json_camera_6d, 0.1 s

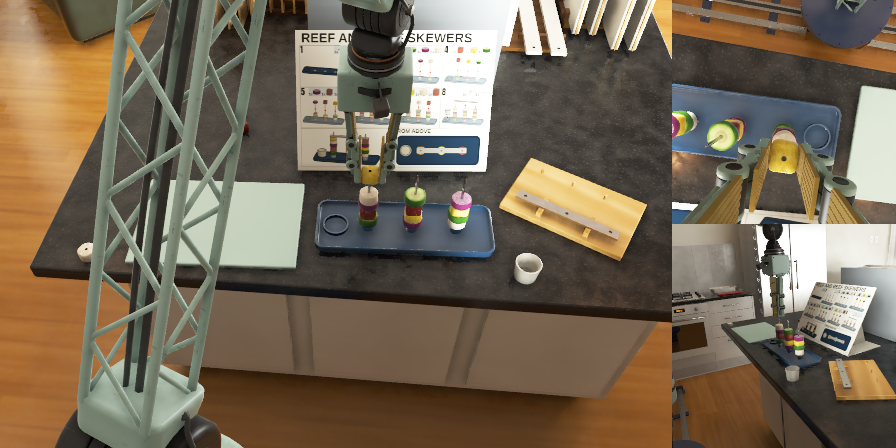R 64 -103 1192, 0 65 76, -100 -4 4, 32. Camera 1018, -1 -65 -76
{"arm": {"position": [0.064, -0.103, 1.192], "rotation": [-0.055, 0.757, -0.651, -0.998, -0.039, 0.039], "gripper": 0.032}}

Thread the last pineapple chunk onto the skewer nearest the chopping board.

{"arm": {"position": [0.064, -0.085, 1.213], "rotation": [-0.055, 0.761, -0.646, -0.998, -0.036, 0.042], "gripper": 0.028}}
